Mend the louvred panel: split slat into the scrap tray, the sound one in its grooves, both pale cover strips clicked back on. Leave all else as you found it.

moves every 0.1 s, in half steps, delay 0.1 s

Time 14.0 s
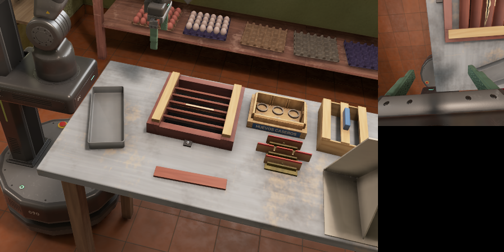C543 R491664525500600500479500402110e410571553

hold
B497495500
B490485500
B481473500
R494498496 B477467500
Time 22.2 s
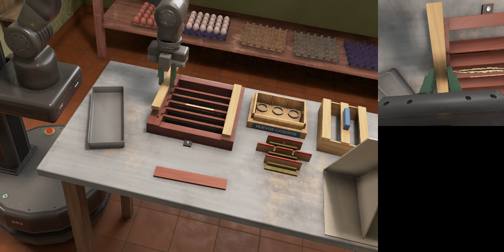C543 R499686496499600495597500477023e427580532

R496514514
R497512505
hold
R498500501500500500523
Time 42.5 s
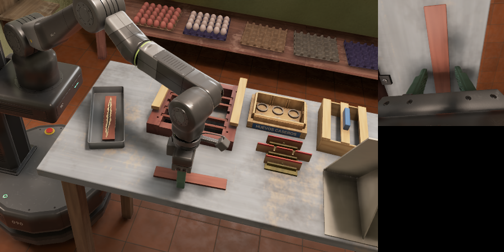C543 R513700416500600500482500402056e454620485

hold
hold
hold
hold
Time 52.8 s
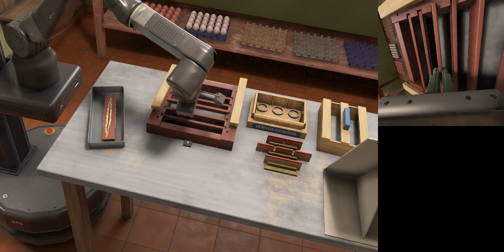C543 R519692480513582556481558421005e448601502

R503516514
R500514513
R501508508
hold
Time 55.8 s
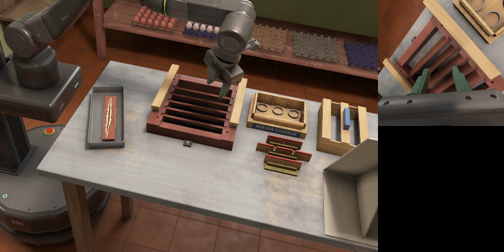C543 R537676481493596526565525428046e461609513

R529490511487468492500
R529488511489468491500
R531488511489468491500
R531488511487468492500
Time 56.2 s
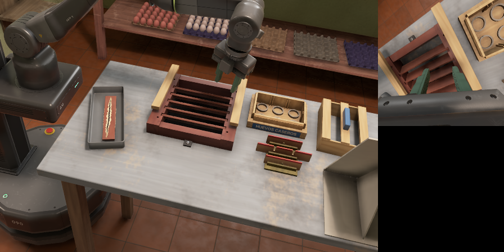C543 R544673483494599516582514445046e465612517

R531488511487468492500
R534486512487468492500
R531488511487468492500
R524490509490474495500
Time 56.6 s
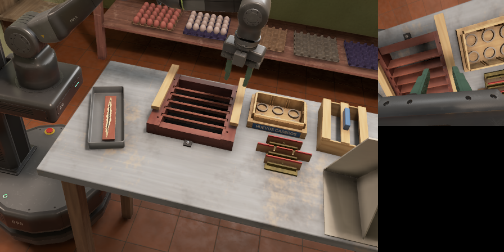C543 R551671486497600504594504466046e468615522

R517492507494482496500
R509496503497492497500
hold
hold
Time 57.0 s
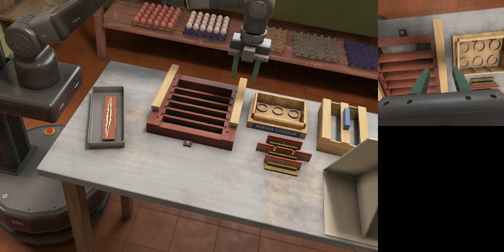C543 R555670487500600500597500477046e470616523

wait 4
R497498499
hold
hold
hold
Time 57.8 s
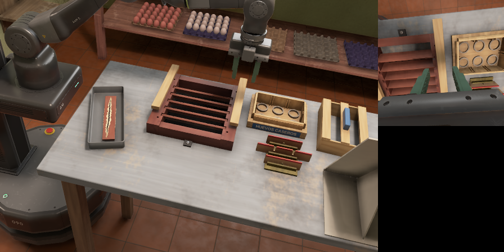C543 R555670487500600500597500477046e470616523

R497516497498500501500
R496536493496498501500
R495556491494498500500
R495564491494500500500
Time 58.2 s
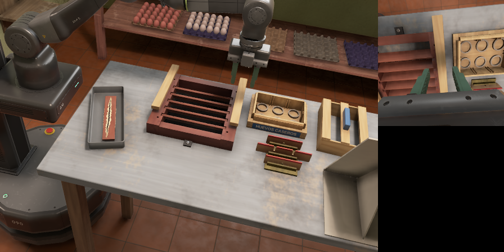C543 R554679485499600496597500477046e469616523

R496554495
R497538499498500501500
R498526501
R498518501
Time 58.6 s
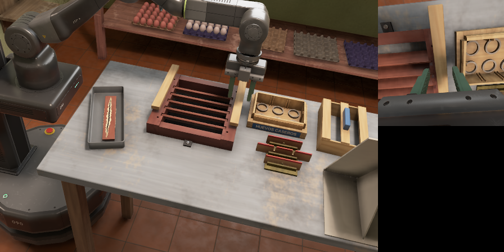C543 R554687485499600495597500477046e470617523

R498510501
hold
hold
R498496501500500500460
R498498501500500500460
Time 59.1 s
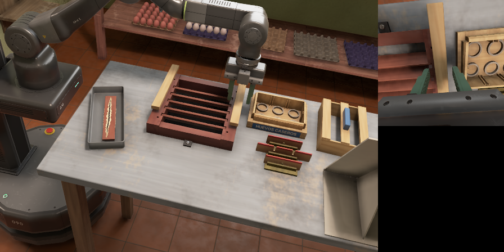C543 R554689485499600495597500477046e470617523

R498498501500500500460
hold
R498498501499500498471
hold
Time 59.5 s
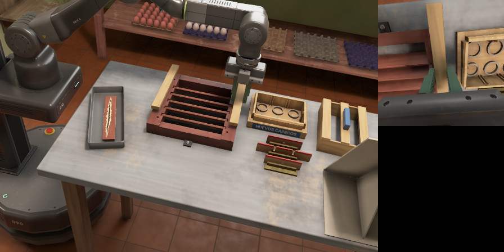C543 R554689485499600495597500477023e470617523

R498498501500500500500
hold
hold
hold
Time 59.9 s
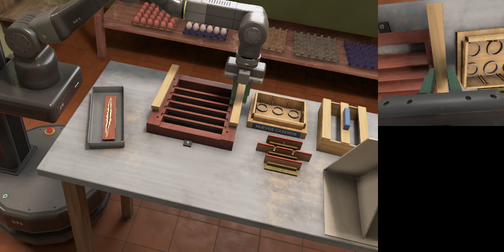C543 R554689485499600495597500477023e470617523

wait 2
R498486501502500499500
R497474497
R487478481504500499500
R478490467504500499500
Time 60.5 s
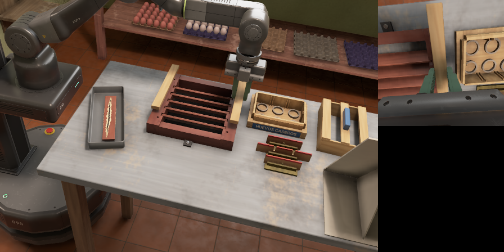C543 R553685482499600497597500477023e469616521

R474496460504500499500
R475500464504500499500
R483506476
R493510492
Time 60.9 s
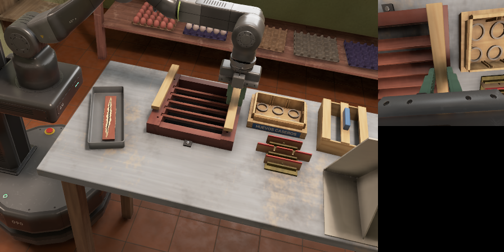C543 R549686475500600500597500477023e467614517

R497508499
hold
hold
hold
R498504501
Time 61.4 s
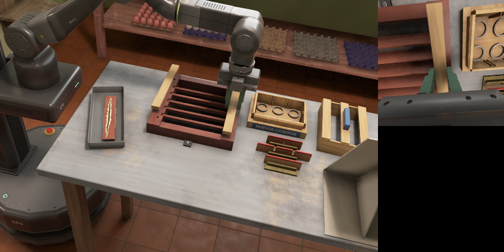C543 R549687475500600499597500477023e467614517

R498512501
R498516501
R498518501
R498520501
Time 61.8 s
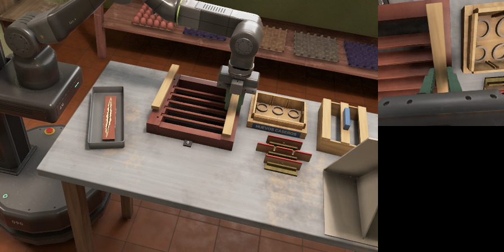C543 R549689475500600500597500477023e467615517

R498526501500500500500
R498528501
hold
R498520501
R498510501
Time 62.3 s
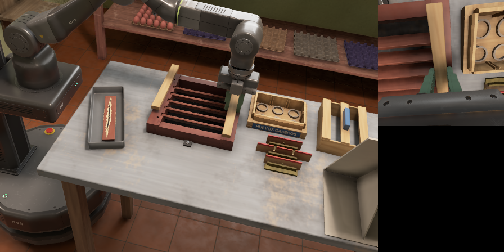C543 R549689475500600500597500477023e468616516

R498502501
R498496501
hold
hold
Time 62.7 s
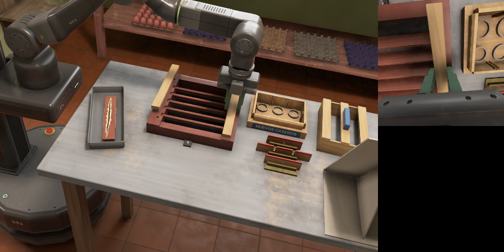C543 R549689475500600500597500477023e467615517

R498496501500500500523
hold
hold
hold
hold
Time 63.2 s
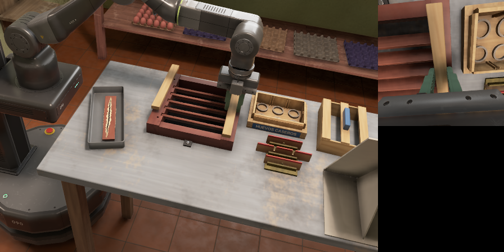C543 R549689475500600500597500477045e467615517

hold
R499488503
R497468503
R484450508
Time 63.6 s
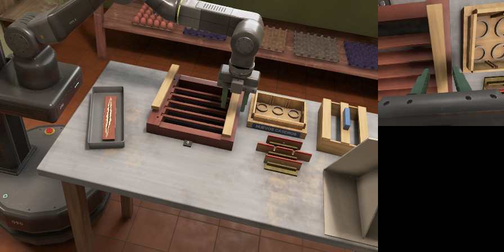C543 R549686475500600500597500477046e467614517

R461442517
R439448531
R419464542
R408478546
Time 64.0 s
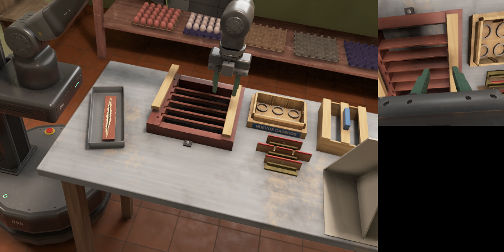C543 R536676481500600500597500477046e454600522

R406484546
R406484546
R406484546
R410484545
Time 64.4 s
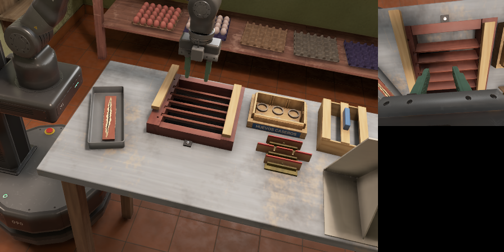C543 R516672491500600500597500477046e436585529

R415484543
R429486534
R449490524
R471496514
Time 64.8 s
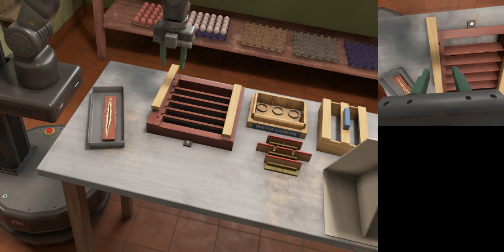C543 R499670499500600500597500477046e421577533

R487498506
hold
hold
R499516498
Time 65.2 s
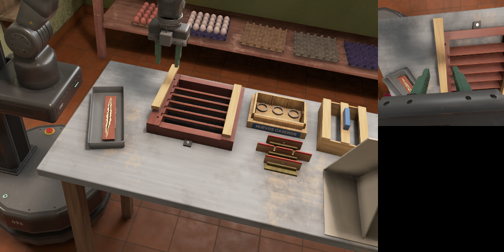C543 R499670500500600500597500477046e420577534

R498536494496500499500
R497554491494500500500
R497562491494500502500
R496556493496500501500
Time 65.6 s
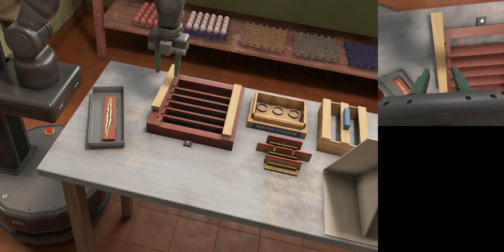C543 R499681498499600496597500477046e424579533

R497540499
R498526501
R498518501
hold
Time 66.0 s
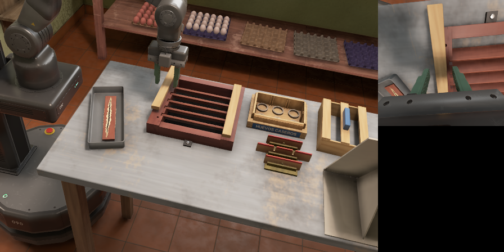C543 R499688497499600496597500477046e428580532

hold
R498498501500500500460
R498498501500500500460
R498498501500500500460
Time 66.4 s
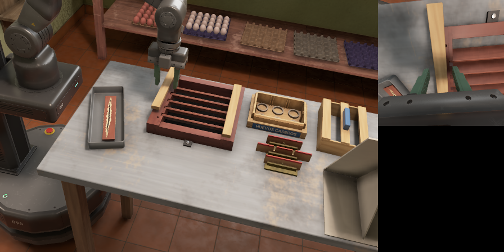C543 R499688497499600496597500477025e428580532

R498498501500500500467
hold
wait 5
R498486501
R499474496502500499500
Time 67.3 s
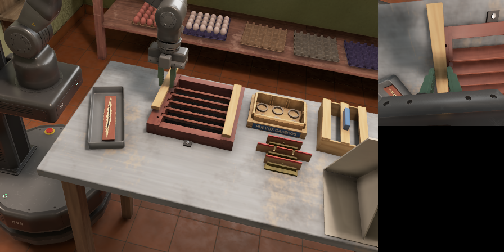C543 R499687497499600496597500477023e427580532

R499478479504500499500
R500490462504500499500
R501498453504500499500
R502500457504502499500
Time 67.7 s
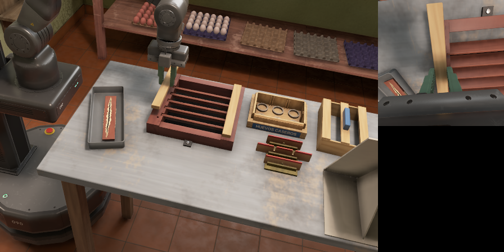C543 R499684492500600498597500478023e428581529

R501506472
R499510490
R497506499
hold
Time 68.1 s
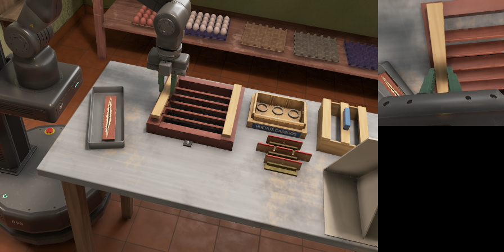C543 R499686486500600500597500477023e429582527

hold
R501504502
R501508502
R498512501
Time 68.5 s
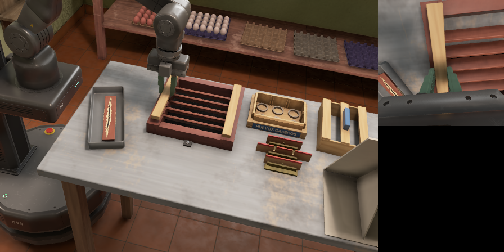C543 R499687487500600500597500477023e430582527

R498512501
R498516501500500500500
R498516501
R498520501
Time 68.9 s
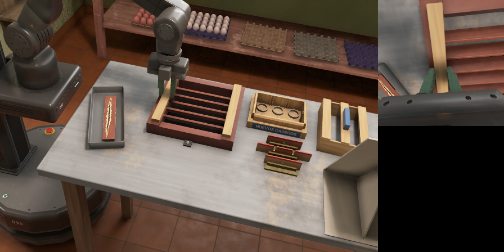C543 R499689486500600500597500477023e431582526

R498526501
R498528501
hold
R498520501
R498510501
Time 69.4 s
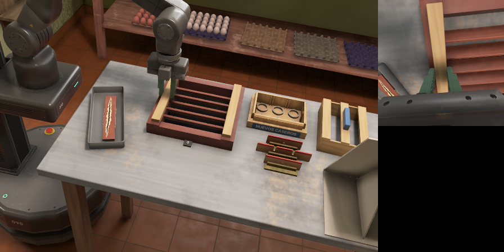C543 R499689486500600500597500477023e431583526

R498502501
R498498501
R498496501
hold
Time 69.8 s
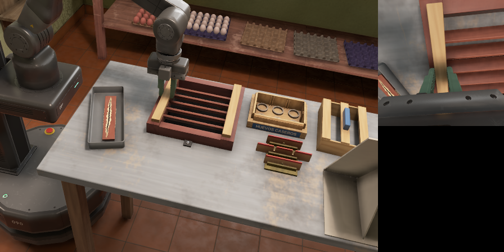C543 R499689486500600500597500477023e431582526

hold
R498496501500500500523
hold
hold
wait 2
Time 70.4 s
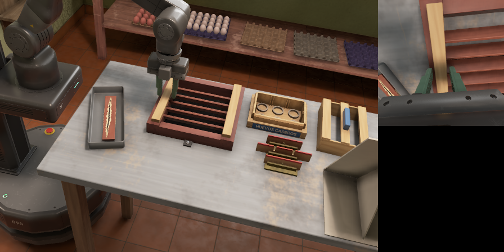C543 R499689486500600500597500477046e431582526

hold
R499490503
R498472501
R498448501
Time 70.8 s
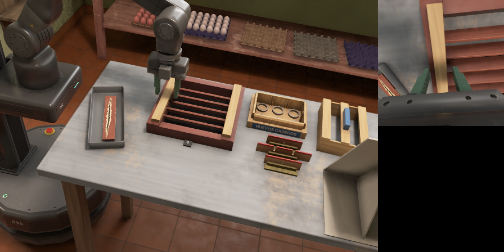C543 R499686486500600500597500477046e429582527

R498426501
R498414501
R498414501
R500428500
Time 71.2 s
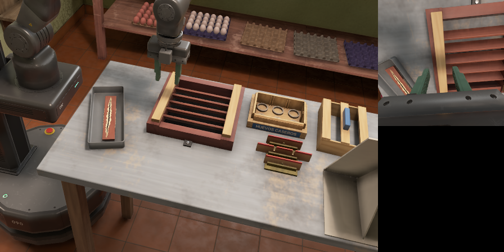C543 R499668486500600500597500477046e423578529

R498450501
R498472501
R498488501
hold
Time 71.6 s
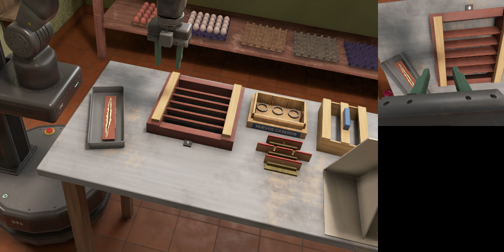C543 R499661486500600500597500477046e421578529

hold
hold
hold
hold
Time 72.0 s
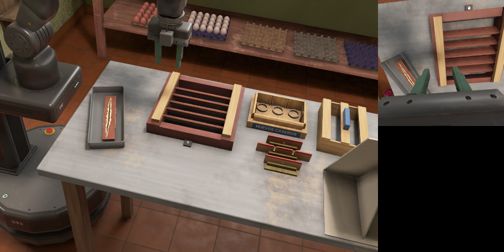C543 R499661486500600500597500477046e421578529

hold
hold
hold
hold
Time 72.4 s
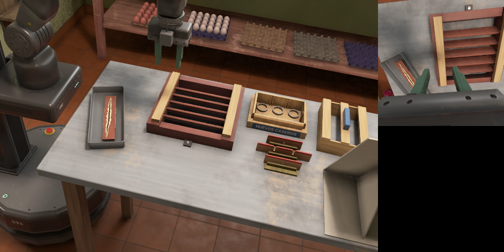C543 R499661486500600500597500477046e421578529

done
